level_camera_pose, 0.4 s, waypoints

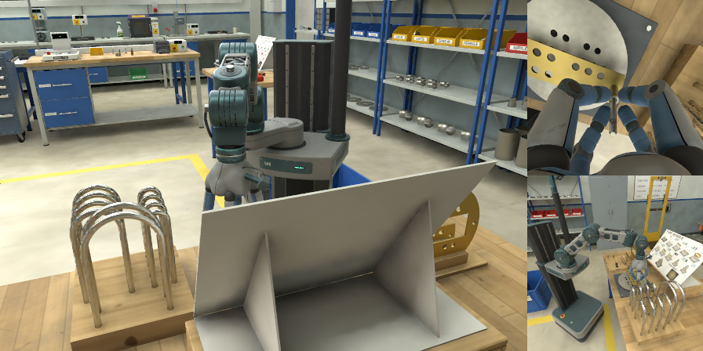R -70 442 796, 0 100 -1, -100 0 5, 21, tips 0 -21 156, 19 0 156, 0 19 156, -20 0 156. Base. Camera 561, -1 37 93, 100 2 0
R482611449500600499400500505021t500500500i500500500m500500500r500500500 B500500500

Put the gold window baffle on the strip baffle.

R490592451501600498400501506048t500488501i514500501m500514501r487500501
